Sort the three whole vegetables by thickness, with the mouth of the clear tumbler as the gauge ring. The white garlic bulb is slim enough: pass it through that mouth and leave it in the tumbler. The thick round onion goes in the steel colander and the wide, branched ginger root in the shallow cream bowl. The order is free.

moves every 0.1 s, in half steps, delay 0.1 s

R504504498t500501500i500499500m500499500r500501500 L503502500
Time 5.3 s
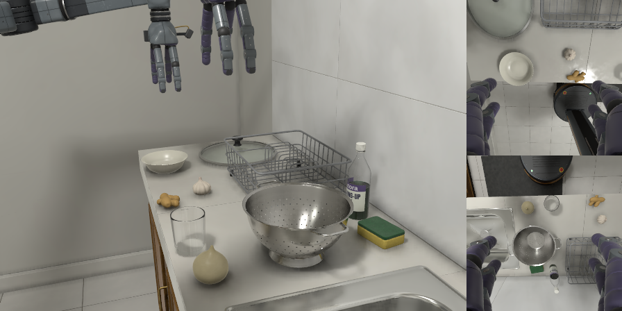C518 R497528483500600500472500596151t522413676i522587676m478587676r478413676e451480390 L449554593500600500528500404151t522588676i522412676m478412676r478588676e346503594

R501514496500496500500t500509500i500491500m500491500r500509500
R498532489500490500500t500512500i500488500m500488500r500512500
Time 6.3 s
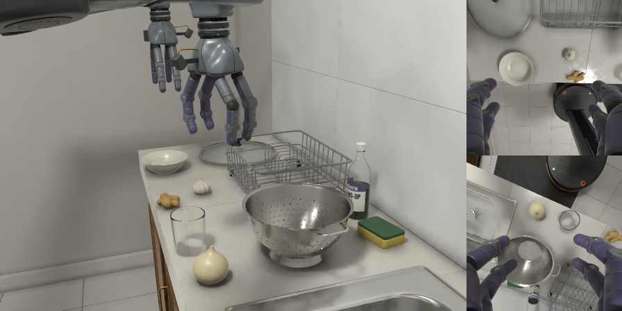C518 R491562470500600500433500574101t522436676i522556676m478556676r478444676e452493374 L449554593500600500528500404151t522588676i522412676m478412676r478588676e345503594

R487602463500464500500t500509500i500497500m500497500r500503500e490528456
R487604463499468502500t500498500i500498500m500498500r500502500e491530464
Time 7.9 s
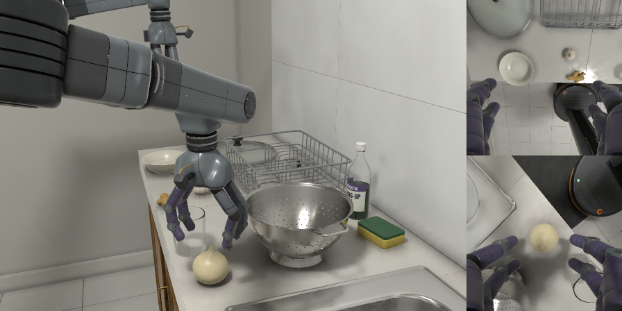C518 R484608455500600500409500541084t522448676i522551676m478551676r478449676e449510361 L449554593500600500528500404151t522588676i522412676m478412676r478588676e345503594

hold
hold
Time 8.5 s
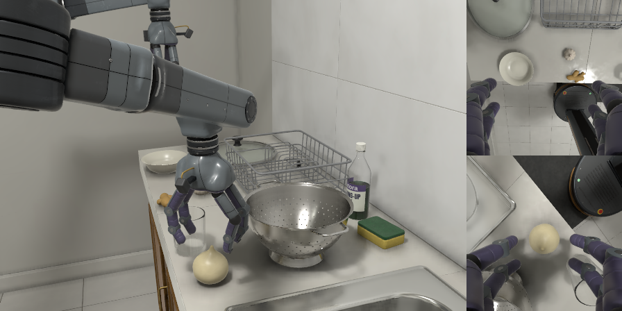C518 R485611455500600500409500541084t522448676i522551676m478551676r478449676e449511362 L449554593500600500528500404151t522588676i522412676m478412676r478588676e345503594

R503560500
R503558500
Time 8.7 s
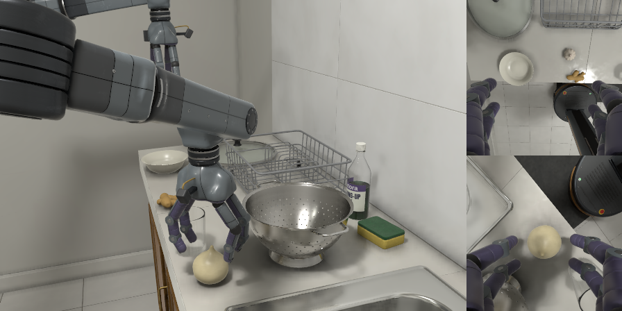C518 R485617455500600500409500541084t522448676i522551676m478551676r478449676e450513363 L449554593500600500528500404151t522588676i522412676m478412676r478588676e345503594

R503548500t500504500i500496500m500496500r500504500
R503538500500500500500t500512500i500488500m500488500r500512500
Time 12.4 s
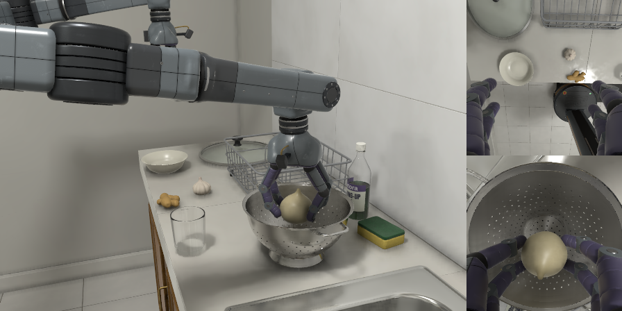C518 R532609478505600502409503540054t523463675i522536675m478537675r478464675e454520407 L449555594500600500528500404151t522588676i522412676m478412676r478588676e345503594

R506556499
R504548501
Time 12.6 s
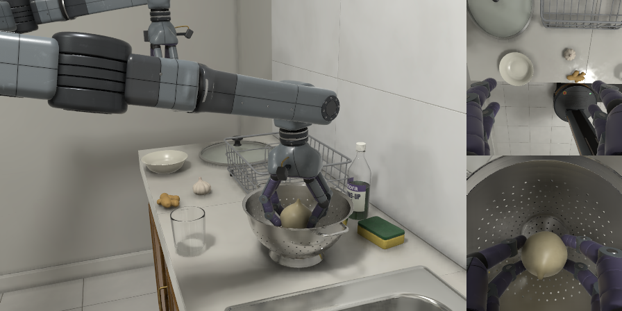C518 R532615477504600502409503540054t523463675i522536675m478537675r478464675e453523409 L449554593500600500528500404151t522588676i522412676m478412676r478588676e345503594

R503534502
R504526501t500511498i501485497m501484497r501515497
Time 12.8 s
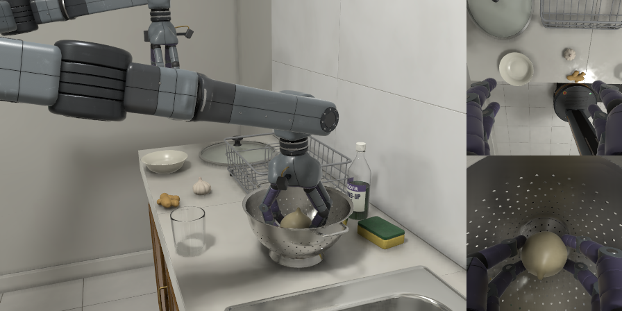C518 R532620478504600502409503540054t523463675i522536675m478537675r478464675e452526411 L449554593500600500528500404151t522588676i522412676m478412676r478588676e345503594

R507516500t500504499i500495499m500494499r500505499
Rt500499500i500501500m500501500r500499500
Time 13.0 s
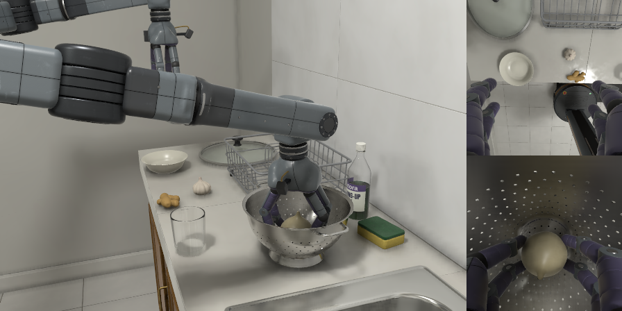C518 R532622478505600502409503540054t523463676i522537675m478537675r478464675e451528412 L449555594500600500528500404151t522588676i522412676m478412676r478588676e345503594

Rt500498500i500502500m500502500r500498500
Rt500497500i500503500m500503500r500497500
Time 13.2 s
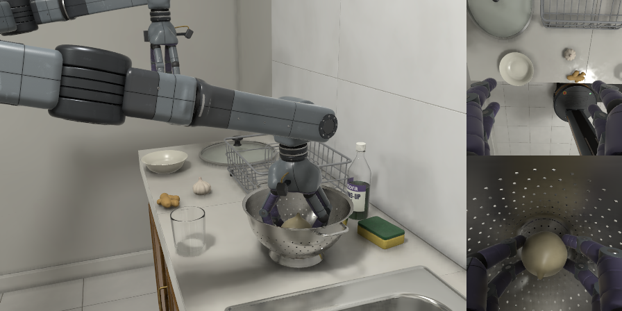C518 R532622478505600502409503540057t523462676i522538675m478539675r478462675e451528413 L449555593500600500528500404151t522588676i522412676m478412676r478588676e345503594

Rt500496500i500504500m500504500r500496500
Rt500492500i500508500m500509500r500491500
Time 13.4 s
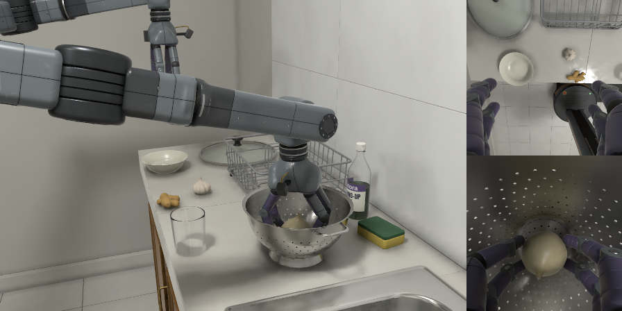C518 R532622478505600502409503540061t523460676i522540675m478540675r478461675e451528413 L449554593500600500528500404151t522588676i522412676m478412676r478588676e345503594

Rm500507500
hold
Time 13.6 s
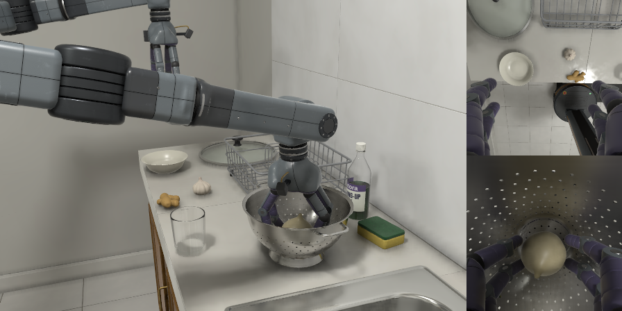C518 R532622478505600502409503540070t523455676i522544675m478545675r478456675e451528413 L449554593500600500528500404151t522588676i522412676m478412676r478588676e345503594

hold
hold
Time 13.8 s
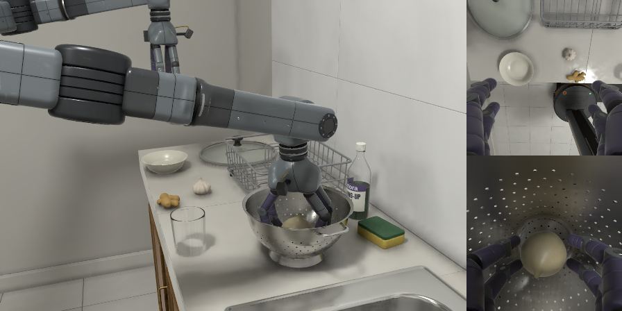C518 R532622478505600502409503540075t523453676i522547675m478547675r478453675e451528413 L449555593500600500528500404151t522588676i522412676m478412676r478588676e345503594

Ri500501501m500500501
hold
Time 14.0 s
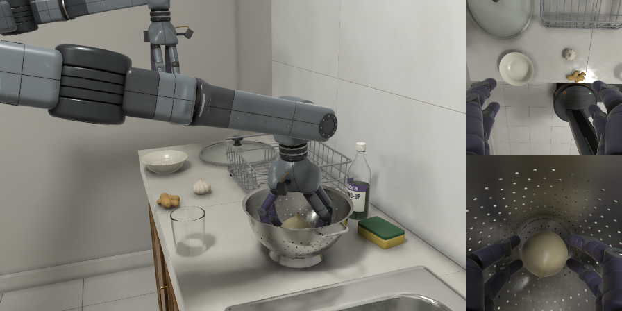C518 R532622478505600502409503540075t523453676i522547675m478548675r478453675e451528413 L449555593500600500528500404151t522588676i522412676m478412676r478588676e345503594

Rt499500500
hold
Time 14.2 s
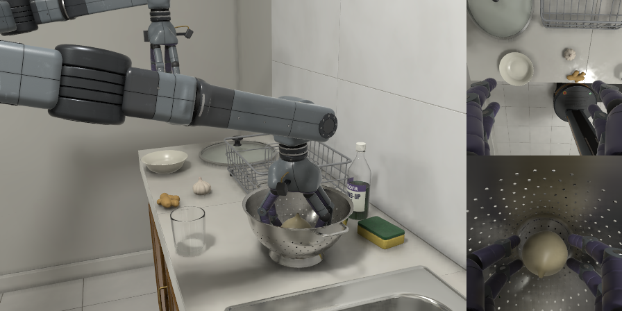C518 R532622478505600502409503540076t523453676i522548676m478548676r478453675e451528413 L449554593500600500528500404151t522588676i522412676m478412676r478588676e345503594

hold
hold
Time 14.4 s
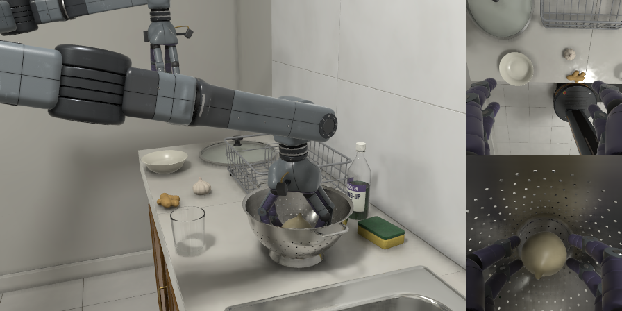C518 R532622478505600502409503540076t522453676i522548676m478548676r478453675e451528413 L449554593500600500528500404151t522588676i522412676m478412676r478588676e345503594

hold
R507506500
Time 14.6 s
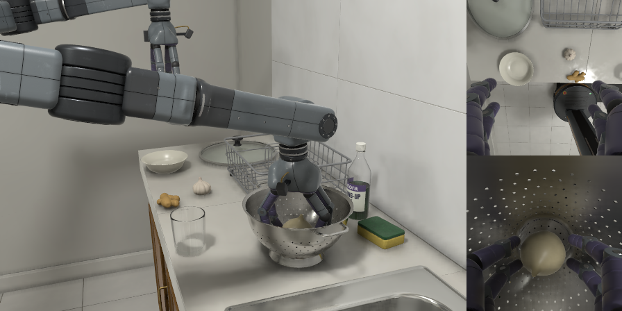C518 R532622478505600502409503540076t522453676i522548676m478548676r478453675e451528413 L449555593500600500528500404151t522588676i522412676m478412676r478588676e345503594

hold
hold
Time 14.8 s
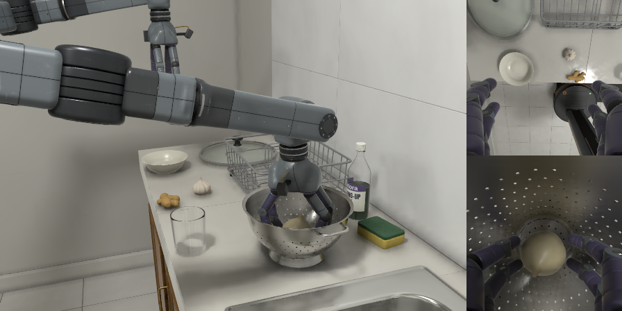C518 R532622478505600502409503540076t522453676i522548676m478548676r478453675e451528413 L449554593500600500528500404151t522588676i522412676m478412676r478588676e345503594

hold
R506486499t500494501i500506500m500506500r500494501 L510518493500496500500t500492500i500509500m500509500r500491500
R506466499 L516536485500492500500t500488500i500512500m500512500r500488500
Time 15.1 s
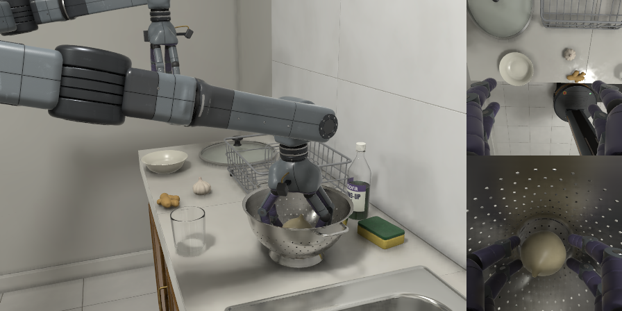C518 R532622478505600502409503540076t522453676i522548676m478548676r478453675e451528413 L449554593500600500528500404151t522588676i522412676m478412676r478588676e345503594

R507442500t500495500 L524554478502488501500t500489500i500511500m500511500r500489500
R506426499 L530568472500484500500t500492500i500511500m500511500r500489500
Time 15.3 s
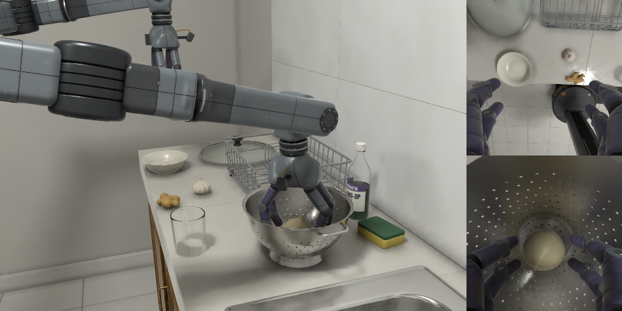C518 R532618478505600502409504540085t522448676i522552676m478552676r478448676e452526411 L450558592500600500531500405139t522580676i522421676m478421676r478579676e347504594

R506412495 L535580466500480500500t500495500i500511500m500511500r500489500
R505406486 L537588463500478500500t500495500i500511500m500511500r500489500
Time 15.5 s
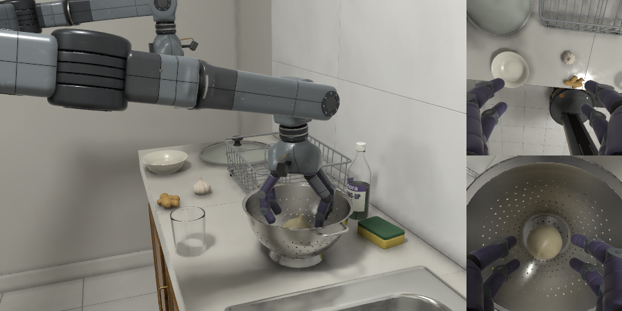C518 R533609478505600502409504540088t522446676i522553676m478553676r478447676e453521408 L453565589500600500536500407127t522574676i522427676m478427676r478573676e349505594

R503410468e512440439 L537590463500478500500t500494500i500511500m500511500r500489500
R505424445e506446423 L537590463500478500500t500493500i500511500m500511500r500489500
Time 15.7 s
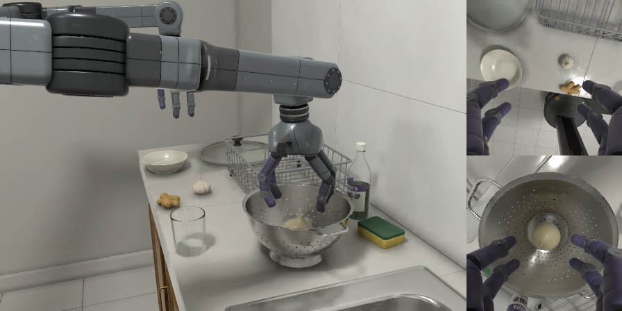C518 R533599476506600502409504540088t522446676i522553676m478553676r478447676e455516403 L457575585499600500544500410116t522570676i522435676m478435676r478565676e353507593

R506446420e501458410 L537590463501478498500t500492500i500511500m500511500r500489500
R505464407 L538590461501478498500t500491500i500511500m500511500r500489500
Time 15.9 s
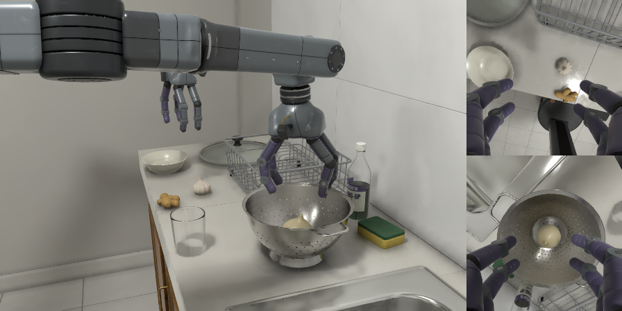C518 R533589471506600502409504540088t522446676i522553676m478553676r478447676e456510396 L460585581499600500552500414105t522566676i522441676m478441676r478559676e358510592

R506478410 L540590462501478498500t500491500i500512500m500512500r500488500
R505486425 L539588464501480498500t500491500i500511500m500511500r500489500
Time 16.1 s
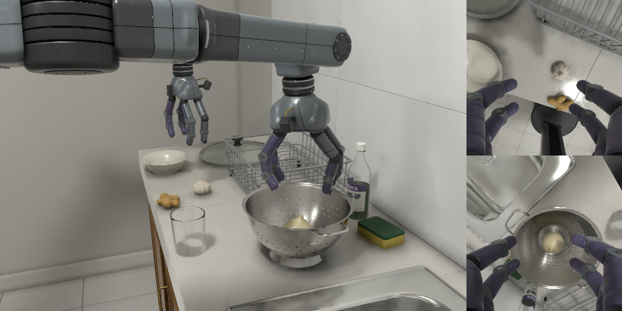C518 R533585461506600502409504540088t522446676i522553676m478553676r478447676e455507386 L464594577499600500559501419093t522560676i522448676m478448676r478552676e363513590

R506492447 L534578470500482497500t500491500i500505500m500505500r500495500e529520487
R505494469 L526568477500484497500t500491500i500504500m500504500r500496500e523512489
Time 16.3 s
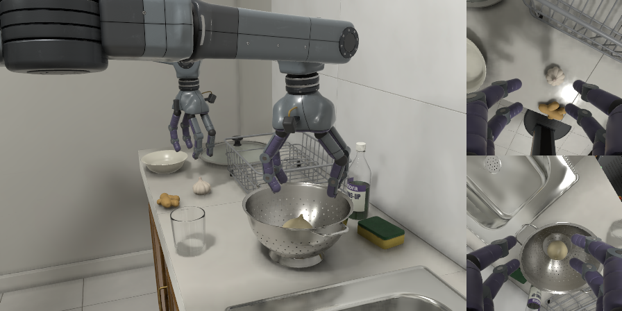C518 R533583452505600503409504540088t522446676i522553676m478553676r478447676e454506379 L468603573499600500565501424080t522554676i522455676m478455676r478545676e368516588

R502498487 L519550484500488497500i500501500m500501500r500499500
R504502495 L515532489t500498499i500508499m500508499r500492499
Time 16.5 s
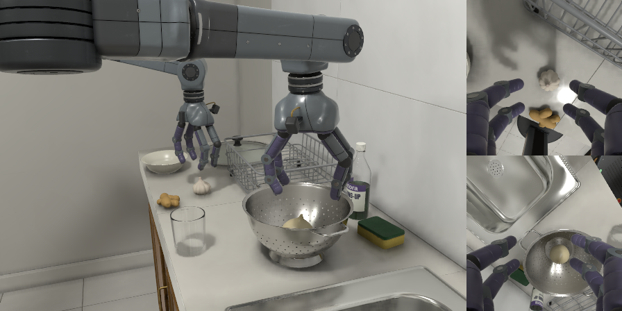C518 R533582448505600503409504540088t522446676i522553676m478553676r478447676e454505376 L471611570499600500570501428072t522548676i522457676m478457676r478543676e372518586

L509516494500498500500t500497500i500501500m500501500r500499500
L504506498500498500500t500498500i500502500m500502500r500498500
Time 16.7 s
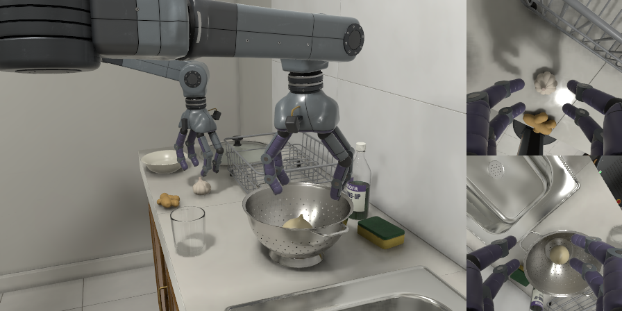C518 R533581448505600503409503540088t522446676i522553676m478553676r478447676e454505376 L473614569500600500572500430067t522546676i522460676m478460676r478540676e374519585

Lt500493499i500506499m500506499r500494499
Lt500497500i500499500m500499500r500501500
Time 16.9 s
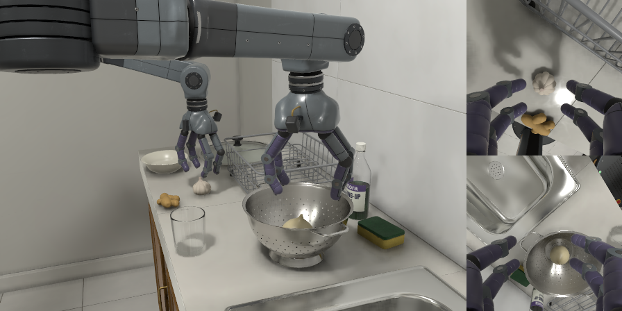C518 R533581447505600503409503540088t522446676i522553676m478553676r478447676e454505376 L473615568500600500572500431064t522544676i522461676m478461676r478539676e375520584

L502504501t500498500i500497500m500497500r500503500
hold
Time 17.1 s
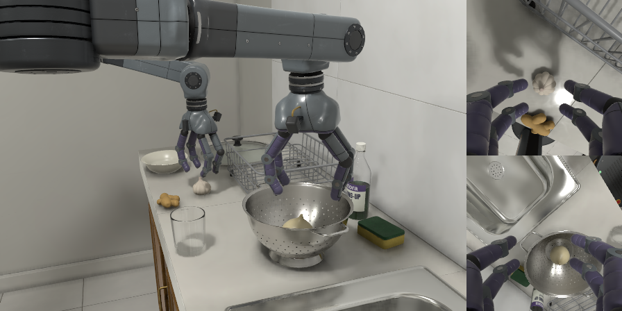C518 R533581447505600502409503540088t522446676i522553676m478553676r478447676e454505376 L473615568500600500572500431057t522540675i522464675m478464675r478536675e374520585

L504506501
R502502501 L504508501
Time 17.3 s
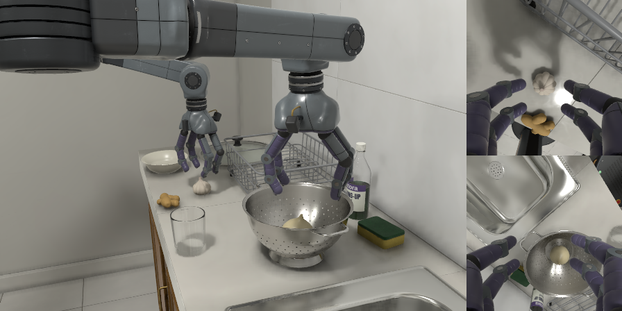C518 R533581448505600502409503540088t522446676i522553676m478553676r478447676e454505376 L473615568500600500572500431061t522541676i522460676m478460676r478540676e374520585

hold
hold
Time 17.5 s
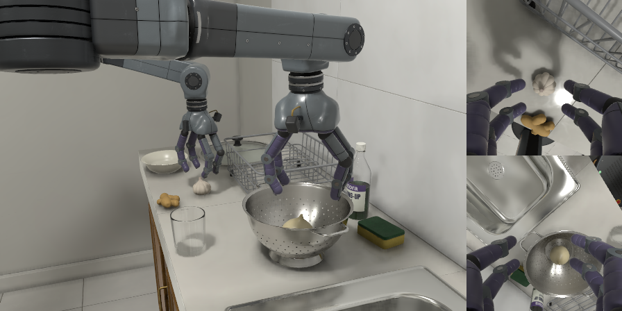C518 R533581448505600502409503540088t522446676i522553676m478553676r478447676e454505376 L473615569500600500572500431061t522541676i522460676m478460676r478540676e375520584

hold
L503522502
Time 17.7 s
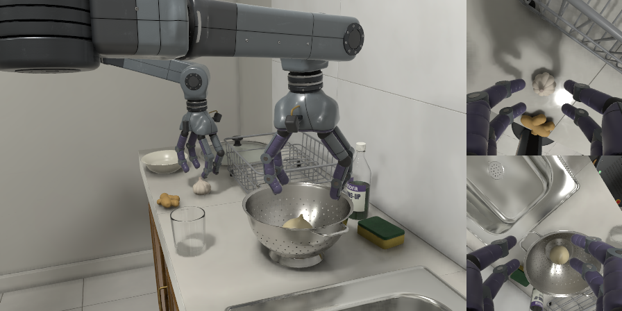C518 R533581448505600502409503540088t522446676i522553676m478553676r478447676e454505376 L473615569500600500572500431061t522541676i522460676m478460676r478540676e375520584

L503542502
L503554502
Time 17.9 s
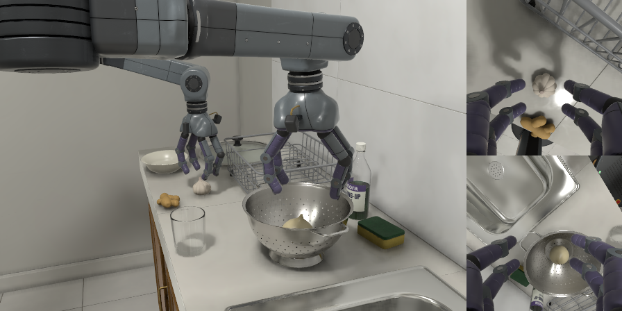C518 R533581448505600502409503540088t522446676i522553676m478553676r478447676e454505376 L473618569500600500572500431061t522541676i522460676m478460676r478540676e375521584

L503556502t500496500i500504500m500504500r500496500
L503550500t500488500i500512500m500512500r500488500
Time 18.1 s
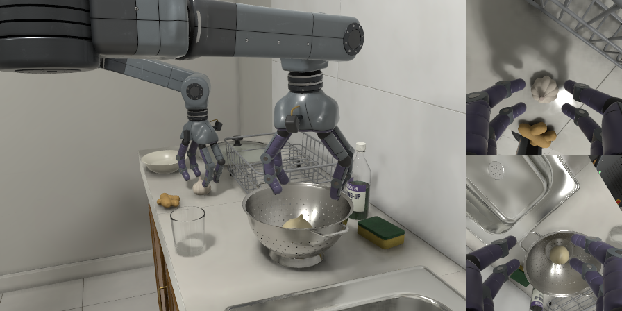C518 R533581448505600502409503540088t522446676i522553676m478553676r478447676e454505376 L473624569499600500572500431061t522540676i522460676m478460676r478540676e376523583

L503536500t500488500
R503504500 L503518500t500488500i500512500m500512500r500488500
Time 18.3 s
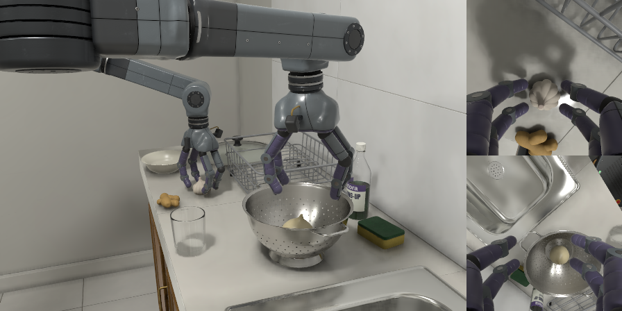C518 R533581448505600502409503540088t522446676i522553676m478553676r478447676e454505376 L473629569499600500572500431046t522532676i522467676m478467676r478533676e377525582

L502508501t500499500i500501500m500501500r500499500
Lt500499499i500503499m500504499r500497499
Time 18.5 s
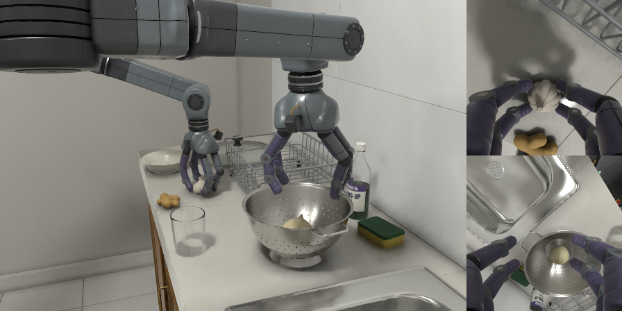C518 R533581448505600502409503540088t522446676i522553676m478553676r478447676e454505376 L473630569500600500572500431036t522527676i522472676m478471676r478528676e377526582

Lt500496498i500507497m500508497r500493497
Lt500494498i500508497m500509497r500491497
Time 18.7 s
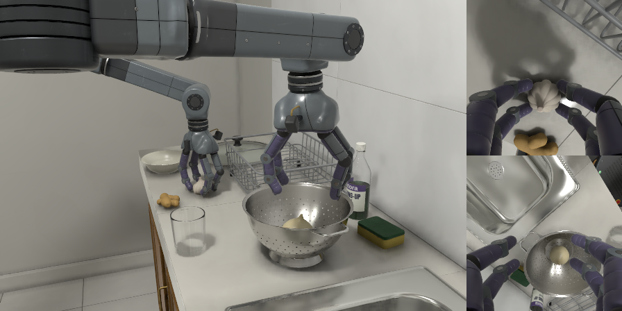C518 R533581448505600502409503540088t522446676i522553676m478553676r478447676e454505376 L473630569500600500572500431036t522528676i522472675m478472676r478529676e377526582

Lt500492498i500509497m500510497r500490497
L503500500i500509498r500490498
L503484500m500510498
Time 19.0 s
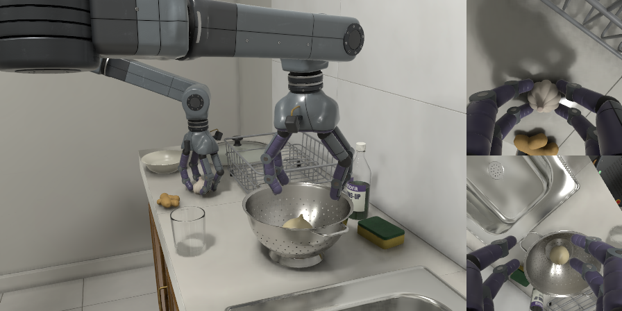C518 R533581448505600502409503540088t522446676i522553676m478553676r478447676e454505376 L473630569500600500572500431034t522527675i522474675m478473675r478527675e377526582

L504464495i500510498
L502444480t500493498i500511497m500511497
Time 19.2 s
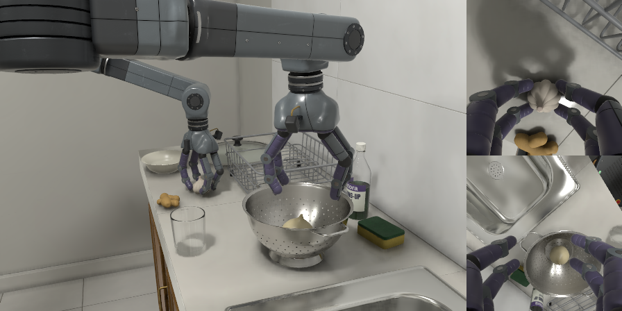C518 R533581448505600502409503540088t522446676i522553676m478553676r478447676e454505376 L473628569500600500572500431034t522527675i522473675m478473675r478526675e377525582

L501434461t500492498r500490497
L502444432i500512497m500512497r500489497
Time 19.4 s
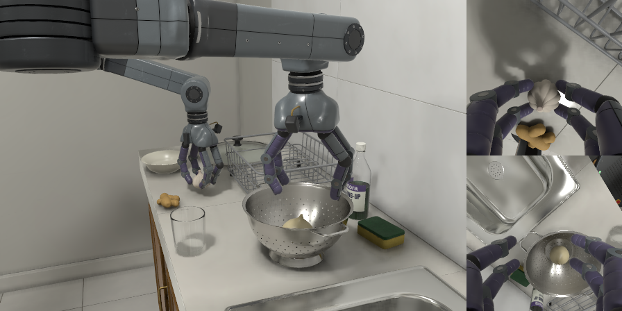C518 R533581448505600502409503540088t522446676i522553676m478553676r478447676e454505376 L473622567500600500572500431034t522527675i522474675m478473675r478526675e376523583

L501458410t500491497i500513496m500513496r500487496
L499468398
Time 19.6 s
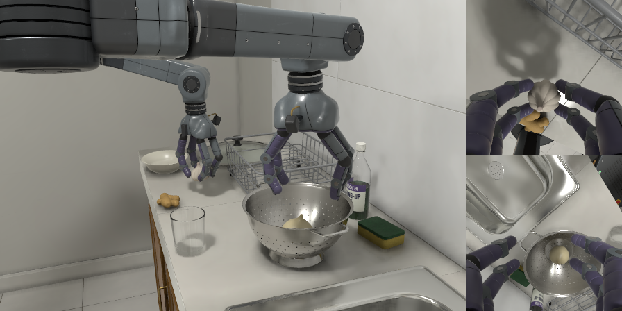C518 R533581448505600502409503540088t522446676i522553676m478553676r478447676e454505376 L473615560501600500572500431034t523527675i522474675m478473675r478526675e375520584

L501472397e517482493
L499474398t499491497
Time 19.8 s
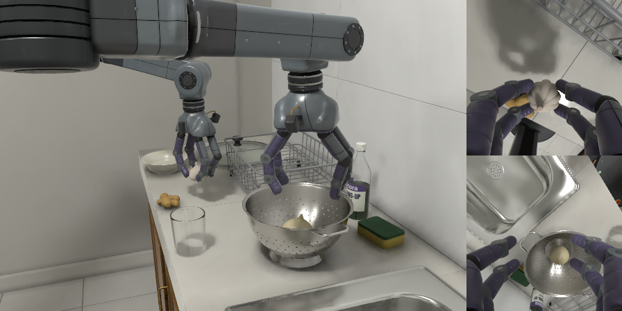C518 R533581448505600502409503540088t522446676i522553676m478553676r478447676e454505376 L473611549501600500572500431033t523526675i522474675m478474675r478526675e377519583

L499472398
L499472398
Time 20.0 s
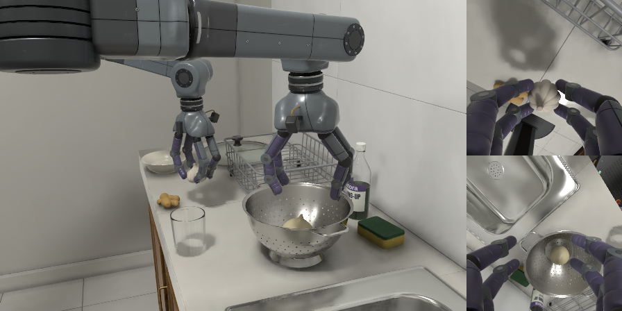C518 R533581448505600502409503540088t522446676i522553676m478553676r478447676e454505376 L472608537500600500572500431033t523526675i522474675m478474675r478526675e381518581

L501470397
L501472397
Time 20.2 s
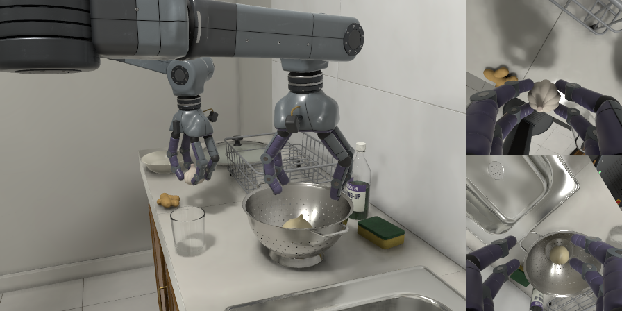C518 R533581448505600502409503540088t522446676i522553676m478553676r478447676e454505376 L472604526500600500572500431033t522526675i522474675m478474675r478526675e384517579

L499474398
L499472398e541484468
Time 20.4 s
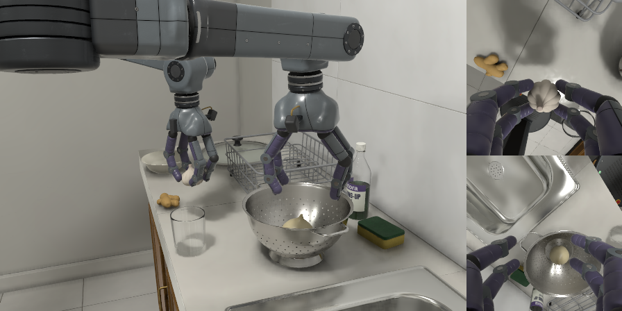C518 R533581448505600502409503540088t522446676i522553676m478553676r478447676e454505376 L472601515500600500572500431033t522526675i522474675m478474675r478526675e389517576

L500474401
L500490411
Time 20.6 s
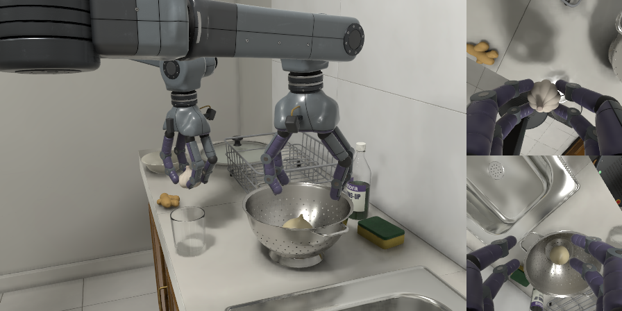C518 R533581448505600502409503540088t522446676i522553676m478553676r478447676e454505376 L471597503500600500572500431033t522526675i522474675m478474675r478526675e394515572

L499510426
L501522451
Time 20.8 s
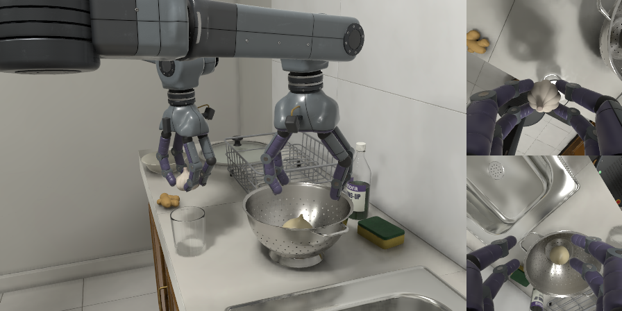C518 R533581448505600502409503540088t522446676i522553676m478553676r478447676e454505376 L471595493500600500572500431033t522526675i522474675m478474675r478526675e399515567

L502526477
L503518492
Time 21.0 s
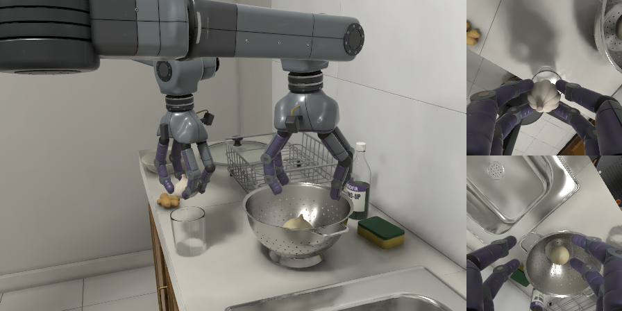C518 R533581447505600502409503540088t522446676i522553676m478553676r478447676e454505376 L471597487500600500572501431033t522526675i522474675m478474675r478526675e402516564

hold
hold
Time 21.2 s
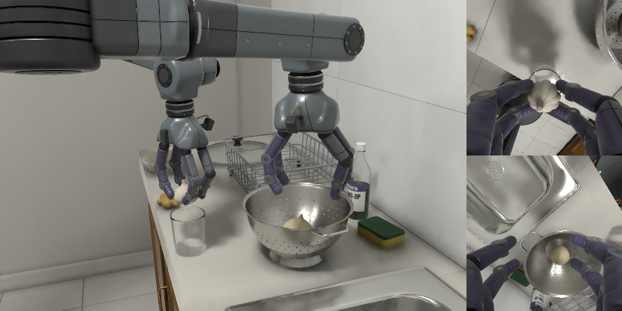C518 R533581448505600502409503540088t522446676i522553676m478553676r478447676e454505376 L471599486500600500572500431033t522526675i522474675m478474675r478526675e402517563

hold
hold
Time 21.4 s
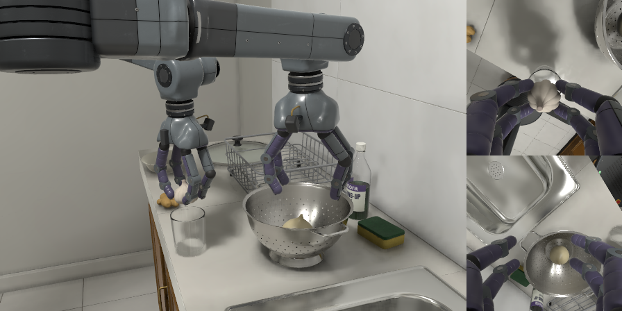C518 R533581448505600502409503540088t522446676i522553676m478553676r478447676e454505376 L471599486500600500572500431033t522526675i522474675m478474675r478526675e402517563

hold
L502516501
